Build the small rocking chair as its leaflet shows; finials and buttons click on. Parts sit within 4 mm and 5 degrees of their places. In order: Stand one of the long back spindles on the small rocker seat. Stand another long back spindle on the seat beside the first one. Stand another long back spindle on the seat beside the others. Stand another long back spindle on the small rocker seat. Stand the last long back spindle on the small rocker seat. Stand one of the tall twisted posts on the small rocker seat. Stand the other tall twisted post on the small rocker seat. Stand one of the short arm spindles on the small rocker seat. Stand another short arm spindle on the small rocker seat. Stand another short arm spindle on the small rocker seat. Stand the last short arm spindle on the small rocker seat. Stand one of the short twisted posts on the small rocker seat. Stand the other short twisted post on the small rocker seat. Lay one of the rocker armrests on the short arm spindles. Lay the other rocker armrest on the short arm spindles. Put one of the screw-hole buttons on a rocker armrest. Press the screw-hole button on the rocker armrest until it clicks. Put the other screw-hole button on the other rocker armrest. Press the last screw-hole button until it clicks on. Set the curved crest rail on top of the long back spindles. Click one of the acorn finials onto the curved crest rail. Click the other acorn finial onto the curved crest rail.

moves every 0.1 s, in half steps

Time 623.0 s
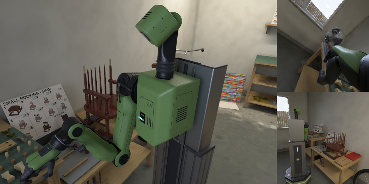C523 R415638370471595488435471429017t517524607i517569608m506543574r490540566e481653425

R500498502 B503500422
B503500418
B503500416
B503500415
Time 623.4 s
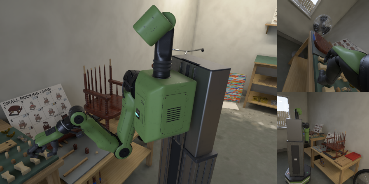C523 R406638404469595496418471450017t517524607i517569608m506543574r490540566e483653437

B504500415
B504500414
B503500415
B503500416
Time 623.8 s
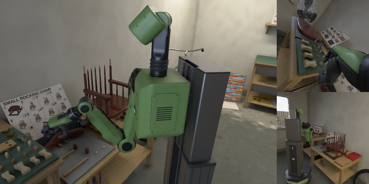C523 R405638436469595504408471472017t517524607i517569608m506543574r490540566e489653448

B503500417
B504500420
B503500422
B503500426
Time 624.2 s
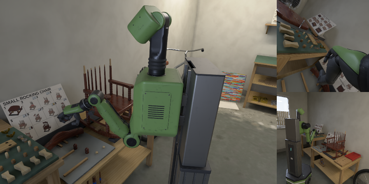C523 R412638465471595511404471494017t517524607i517569608m506543574r490540566e496653458

B503500430
B503500435
B502500440
B502500445
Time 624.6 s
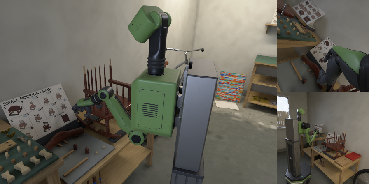C523 R423638487474595516405471513017t517524607i517569608m506543574r490540566e504653464

R500500500 B502500450
B502500456
B502500463
R499500499 B502500470
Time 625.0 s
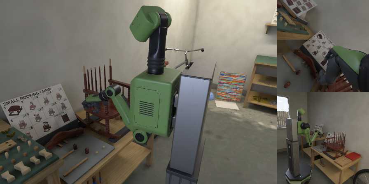C523 R432638500476595520407471524017t517524607i517569608m506543574r490540566e510653467

B501500477
B500500484
B500500491
hold
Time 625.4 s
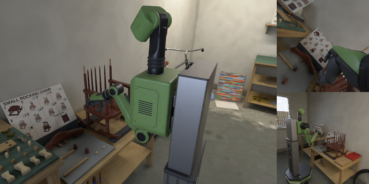C523 R435638504477595521408471528017t517524607i517569608m506543574r490540566e513653468

R498500499
hold
hold
hold
R500498500
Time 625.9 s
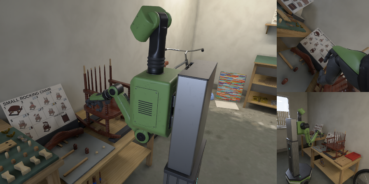C523 R435638504477595520408471528017t517524607i517569608m506543574r490540566e513653468

R500488500e500488500
R500474500e500472500
R500460500e500460500
R501450498e493456502
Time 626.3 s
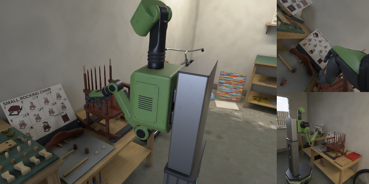C523 R435631504477595521408471528017t517524607i517569608m506543574r490540566e512648468

R500448500e493456502
R498452499e496456502
R498456499e497456500
R500458500e500458500
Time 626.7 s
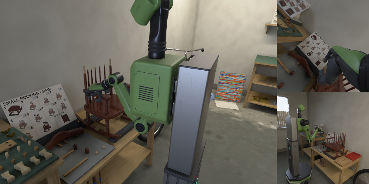C523 R435622504476595520408471528017t517524607i517569608m506543574r490540566e511638469

R500460500e500458500
R500460500e503460500
R500460500e503460500
R500462500e504460498
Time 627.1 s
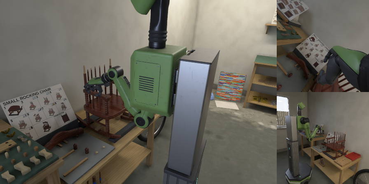C523 R435612504477595521408471528017t517524607i517569608m506543574r490540566e511629469

R500472500e511462493
hold
R501498498
hold
